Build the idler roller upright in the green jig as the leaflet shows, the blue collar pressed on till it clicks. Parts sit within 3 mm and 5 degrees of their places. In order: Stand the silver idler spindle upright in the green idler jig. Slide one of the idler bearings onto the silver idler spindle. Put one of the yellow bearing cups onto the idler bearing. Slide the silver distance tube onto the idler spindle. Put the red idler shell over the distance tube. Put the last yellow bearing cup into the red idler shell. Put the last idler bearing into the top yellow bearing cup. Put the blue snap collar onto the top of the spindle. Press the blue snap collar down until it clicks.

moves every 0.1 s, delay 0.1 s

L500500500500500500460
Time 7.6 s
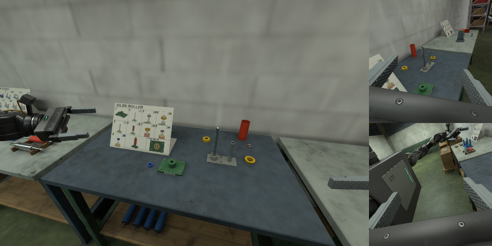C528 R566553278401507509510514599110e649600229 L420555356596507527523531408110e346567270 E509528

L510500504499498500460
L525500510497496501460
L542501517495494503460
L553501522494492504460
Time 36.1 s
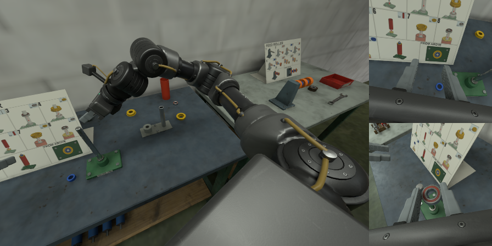C544 R415575335418557496495500600034e522557364 L368589303479556580597500525042e352570198 E461544

R491511491500496500500
hold
hold
hold
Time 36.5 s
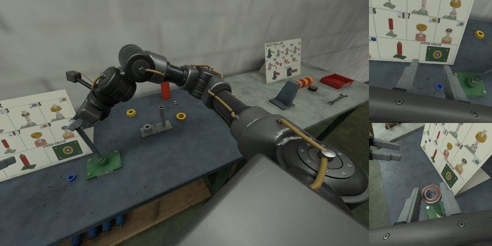C544 R410578330419557490488500599034e517560362 L368589303479556580597500525042e352570198 E461544

hold
R500504500
R500509500
R500515500
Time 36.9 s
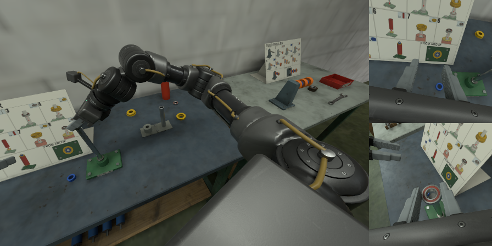C544 R410578330419557490488500599034e517560362 L368589303479556580597500525042e352570198 E461544

R500520500
R500531500
R500543500
R501551500
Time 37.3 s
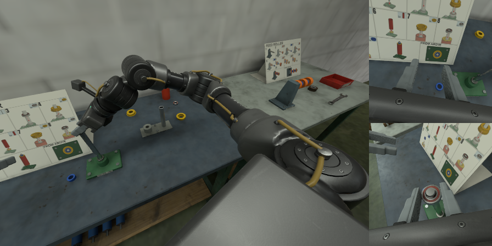C544 R409586330419557490488500599034e518566362 L368589303479556580597500525042e352570198 E461544

R501552500
R501553500
R500553500
R500548500
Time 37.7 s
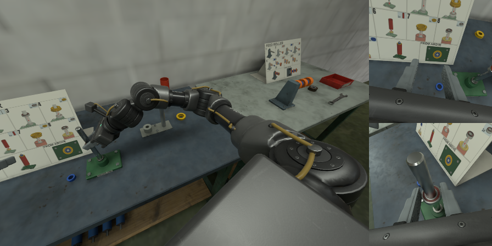C544 R409606330419557490488500599034e522580360 L368589303479556580597500525042e352570198 E461544

R501542500
R501530500
R500520500
R500511500
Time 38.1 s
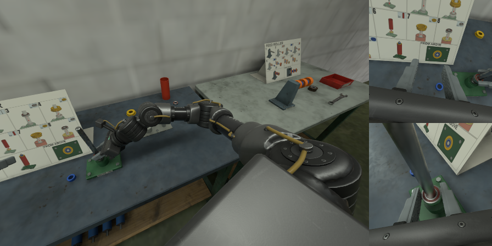C544 R409622330419557490488500599034e525592356 L368589303479556580597500525042e352570198 E461544

hold
hold
hold
R500500500500500500525
hold
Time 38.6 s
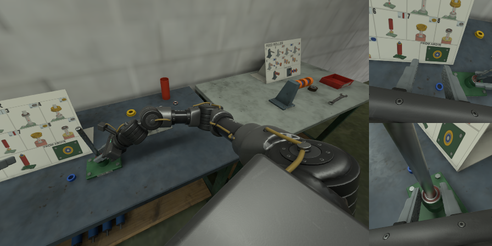C544 R409625330418557490488500599034e525593356 L368589303479556580597500525042e352570198 E461544

hold
hold
hold
hold
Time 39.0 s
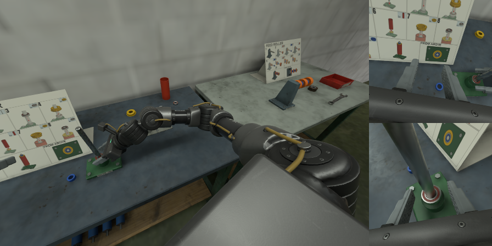C544 R409625330418557490488500599059e526594356 L368589303479556580597500525042e352570198 E461544

R507495500
R519486502
R529480510500503500522e526483513
R534480521500507500500e532483513
R531485532500512500500
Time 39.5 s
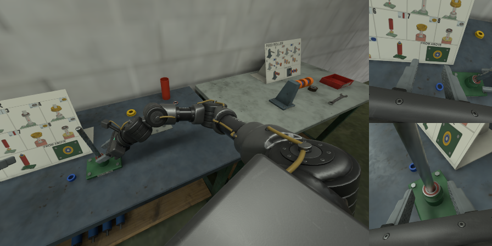C544 R415621331418557491489500599059e531591358 L368589303479556580597500525042e353570198 E461544

R526492541500517500500
R520496546500519500500
R518499547500520500500
R517498547500520500500
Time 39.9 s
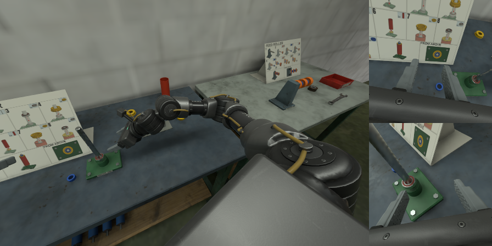C544 R426617345418557507508500600081e541587361 L368589303479556580597500525042e352570198 E461544

R516499546500521500500
R513499546500521500500
R508501546500520501500
R504501546500520501500
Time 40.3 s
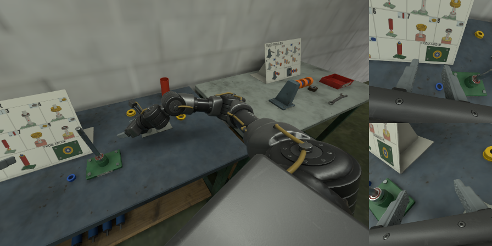C544 R432616363423557528535500594081e546586362 L368589303479556580597500525042e352570198 E461544

R500502545501521500500
R496502544501521500500
R492503544501521500500
R488505543500521500500
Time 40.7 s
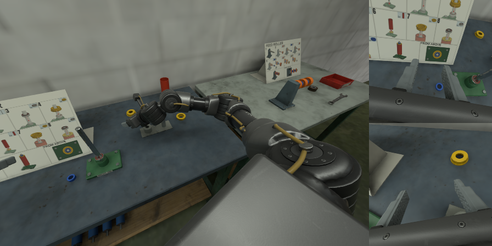C544 R432617380433556548558500581081e542586361 L368589303479556580597500525042e352570198 E461544

R484505542500521500500
R481506542500521500500
R479506542501520500500
R479508541501520500500
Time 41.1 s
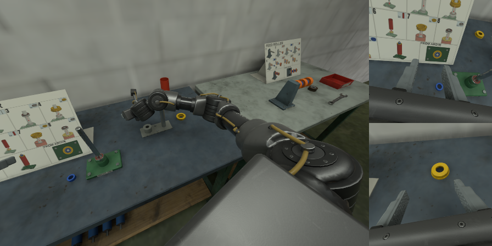C544 R427619397448556564578500563081e530586360 L368589303479556580597500525042e352570198 E461544

R479511540501519500500
R482515534500515500500
R487519524500510501500
R493517513
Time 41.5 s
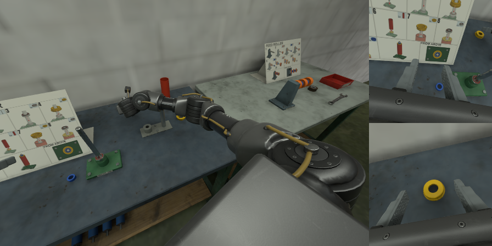C544 R420623412465556575591500542081e512584355 L368589303479556580597500525042e352570198 E461544

R498510505501501500500
R499502501
hold
hold
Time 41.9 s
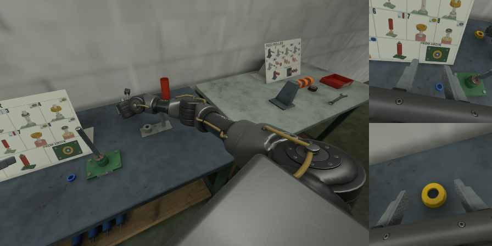C544 R418628416468556577592500538081e508584353 L368589303479556580597500525042e352570198 E461544

R497512506
R495522511
R495527512
R496522507
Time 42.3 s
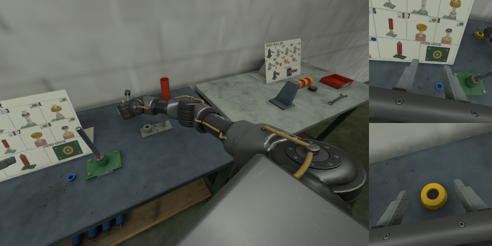C544 R417631418468556577592500538081e505584352 L368589303479556580597500525042e352570198 E461544

R499513503
hold
hold
R500500500500500500460
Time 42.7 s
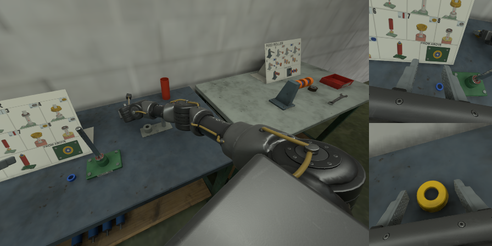C544 R416637420468556577592500538081e503586350 L368589303479556580597500525042e353570198 E461544

R500501500500500500460
R499500500500500500460
R500500500500500500460
R500499500500500500460
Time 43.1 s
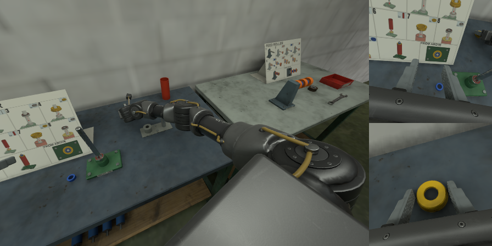C544 R416637420468556577592500539051e503586350 L368589303479556580597500525042e353570198 E461544

R500500500500500500490
R500497500500500500490
R500484499500500500490
R500468497500498500500
R499454487500493500500
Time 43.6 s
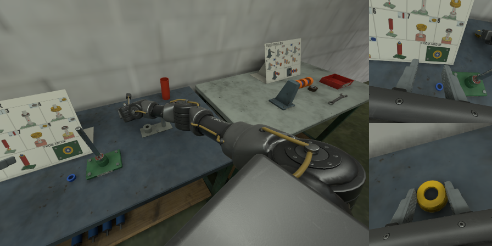C544 R416636419468556577592500539050e503585350 L368589303479556580597500525042e353570198 E461544

R498448476500487500500
R497446466500483500500
R496447461500480500500
R495449459499479500500
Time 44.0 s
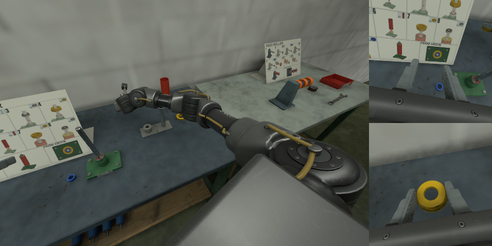C544 R415617412458555572586500551050e512580357 L368589303479556580597500525042e352570198 E461544

R494450458499478500500
R495450458499478500500
R495450456500477500500
R496452455500477500500
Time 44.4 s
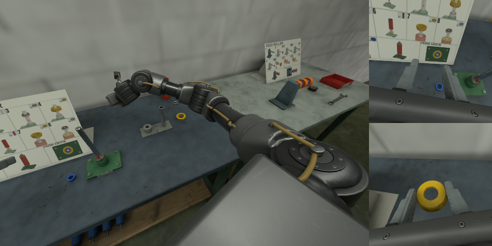C544 R413598396439555557569500573050e518574361 L368589303479556580597500525042e352570198 E461544

R496457453500478499500
R496462450499478499500
R496468447499478499500
R497475443499478500500
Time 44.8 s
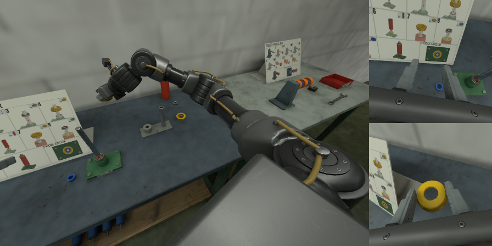C544 R412582379426555538545500589050e520566363 L368589303479556580597500525042e352570198 E461544

R497481439499477500500
R497488436500477500500
R497494433500477500500
R497498432500478500500
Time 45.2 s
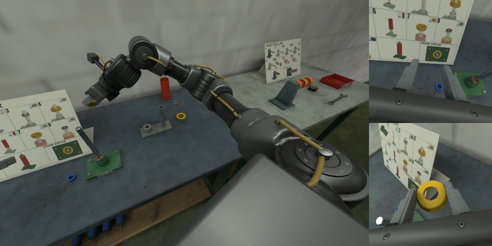C544 R410574357418556515518500598050e519563363 L368589303479556580597500525042e352570198 E461544

R498501435499479500500
R499508451499484499500
R499515468499489500500
R499514485
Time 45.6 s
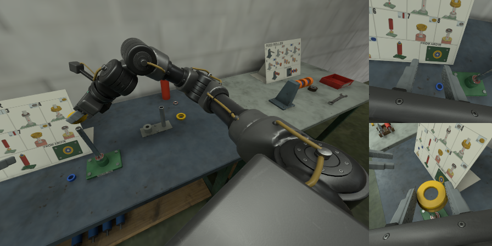C544 R410574334417556494493500600050e515564361 L368589303479556580597500525042e352570198 E461544

hold
hold
hold
R501506499
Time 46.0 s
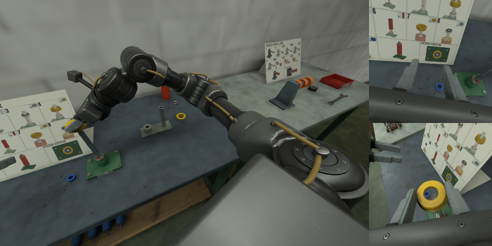C544 R409578330417555490488500599050e514568360 L368589303479556580597500525042e352570198 E461544

R501515500
R500531500
R500542501
R500551500
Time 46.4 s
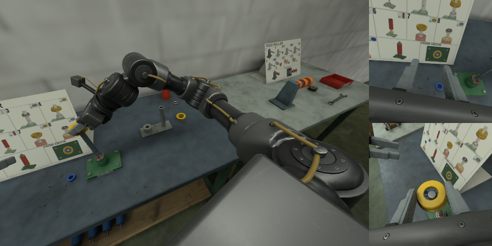C544 R410583330417555490488500599050e516572360 L368589303479556580597500525042e352570198 E461544

R501553500
R501554499
R501553500
R500548500500500500500
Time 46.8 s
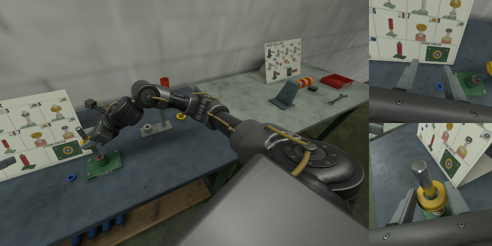C544 R410603330418556490488501599050e520587357 L368589303479556580597500525042e352570198 E461544

R500541500
R500530500
R501521500
R501514500
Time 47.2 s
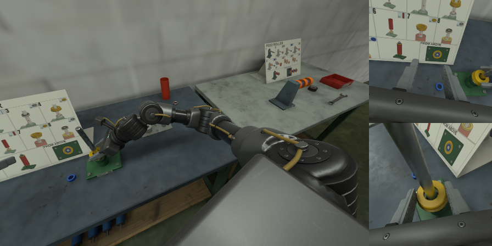C544 R409619330418556490488501599050e524598353 L368589303479556580597500525042e352570198 E461544

R500512500
hold
R500503499
hold
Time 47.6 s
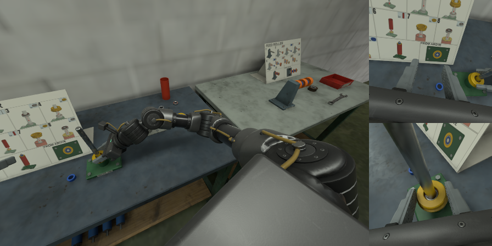C544 R410624330418556490488501599050e526601352 L368589303479556580597500525042e352570198 E461544

hold
hold
R500500500500500500525
hold
hold
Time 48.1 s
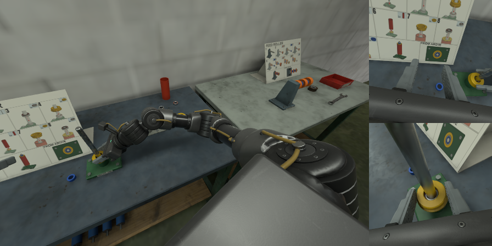C544 R410624330418556490488500599053e526601352 L368589303479556580597500525042e352570198 E461544

hold
R502498500
R513490502
R526481505500500500479
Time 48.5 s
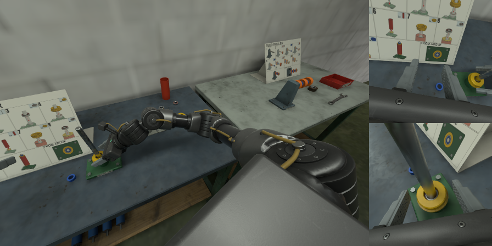C544 R410624330418556490488501599075e526601352 L368589303479556580597500525042e352570198 E461544

R537473512500504499500
R542471520500508499500
R542470529500512498500
R542470536499516497500
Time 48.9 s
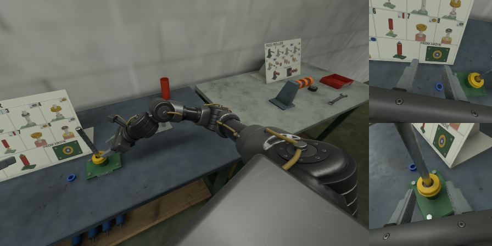C544 R421615333418556494493500600054e535595357 L368589303479556580597500525042e352570198 E461544

R542472539499518497500
R543474541499519497500
R545479542499519496500
R547483544499520496500
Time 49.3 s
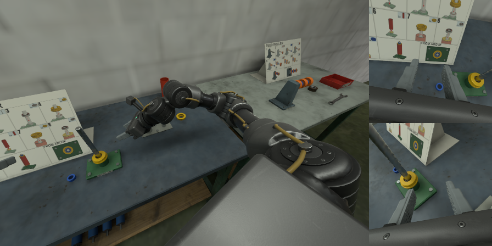C544 R438604347420559511514501599054e547584362 L368589303479556580597500525042e353570198 E461544

R548490545499520496500
R549496546499520497500e539474501
R549502545499519497500e541478498
R549507544499519497500
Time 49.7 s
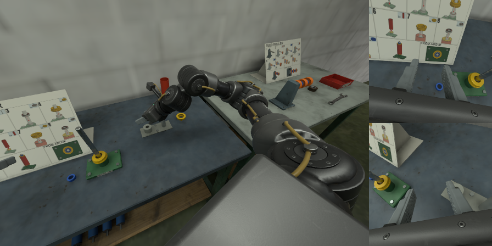C544 R456600364428562530539502592054e560574364 L368589303479556580597500525042e352570198 E461544

R547513543499518496500
R541518540499517497500
R526522530500512498500
R511523519500507499500
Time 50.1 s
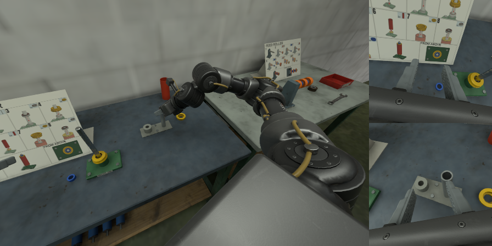C544 R473604380439566545560501580054e574570362 L368589303479556580597500525042e352570198 E461544

R501517509
hold
hold
hold
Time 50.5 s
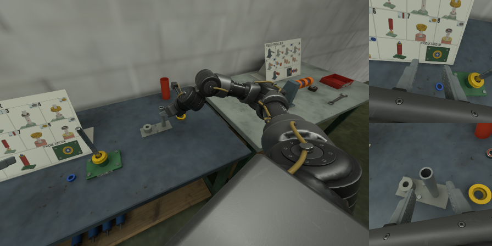C544 R476610385443566548564500576054e577573360 L368589303479556580597500525042e352570198 E461544

hold
hold
R493509505
R487517510
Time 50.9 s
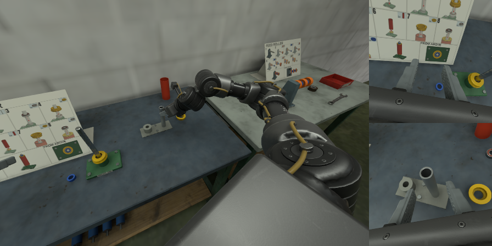C544 R476610385443566548564500576054e576573360 L368589303479556580597500525042e352570198 E461544

R484522512
R486519512
R488516510
R491512508
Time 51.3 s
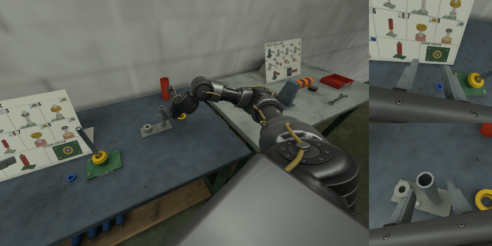C544 R470618390443566548564500577054e573578360 L368589303479556580597500525042e352570198 E461544

R494507504
hold
hold
R501500500500500500460
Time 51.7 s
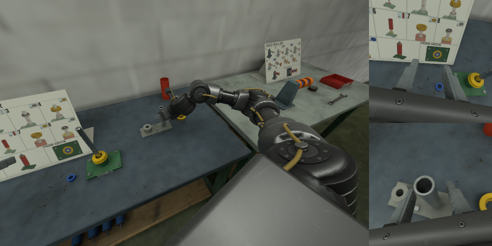C544 R468621391443566548564500576054e571581360 L368589303479556580597500525042e352570198 E461544

R501499500500500500460
R500500500500500500460
R500499500500500500460
R500500500500500500469
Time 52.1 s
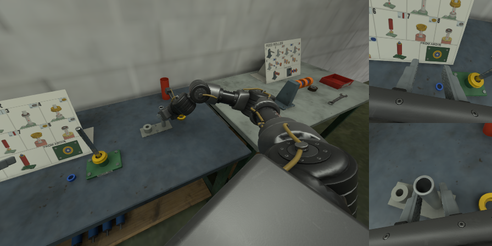C544 R468621391443566548564500576025e571581360 L368589303479556580597500525042e352570198 E461544

hold
R500497500
R500485500
R500470500
R498457499
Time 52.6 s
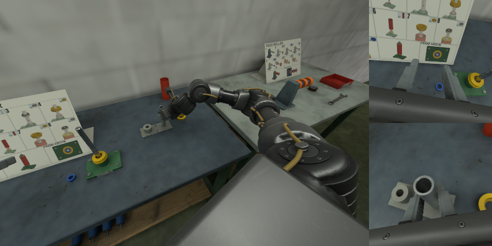C544 R468619391443566548564500577024e571580360 L368589303479556580597500525042e352570198 E461544

R494453497500499499500
R479454492500496499500
R463458486500493500500e462471512
R451463482500490500500e458466511
